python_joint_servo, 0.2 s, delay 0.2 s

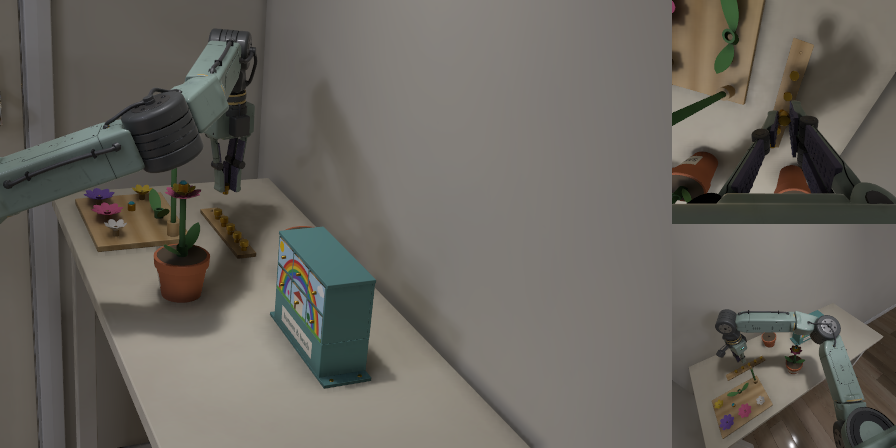R joints 14 112 -86 88 112 -94 135, 675 296 104, 0 1 -100, 85 52 1, 13. Torso joints 568. Base. Camera 542 -1390 746, 19 90 -39, 98 -17 8
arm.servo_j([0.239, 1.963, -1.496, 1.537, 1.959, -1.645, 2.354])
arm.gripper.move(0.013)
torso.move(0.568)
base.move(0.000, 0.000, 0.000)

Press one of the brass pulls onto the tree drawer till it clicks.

arm.servo_j([0.537, 1.967, -1.327, 1.716, 1.882, -1.654, 2.425])
arm.gripper.move(0.000)
